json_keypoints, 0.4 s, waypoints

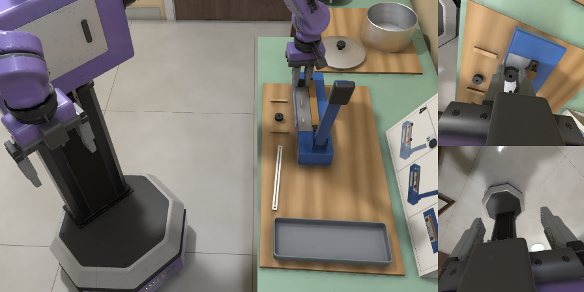R 395 -153 372, 0 0 -100, 0 -100 0, 94. L 366 536 89, 0 0 -100, 59 80 0, 23. Base. Camera 916 -250 957, -48 41 -78, 67 74 -3
{"right": {"points": [395.2, -153.0, 491.5, 395.3, -96.1, 371.5, 395.2, -210.1, 371.5]}, "left": {"points": [365.9, 535.7, 208.8, 378.6, 552.7, 88.7, 353.3, 518.4, 88.8]}, "base": [0.0, 0.0, 0.000]}

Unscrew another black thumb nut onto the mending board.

{"right": {"points": [395.3, -153.4, 491.4, 395.4, -96.3, 371.4, 395.3, -210.3, 371.4]}, "left": {"points": [366.1, 535.8, 208.6, 363.2, 545.2, 88.6, 368.8, 526.0, 88.6]}}
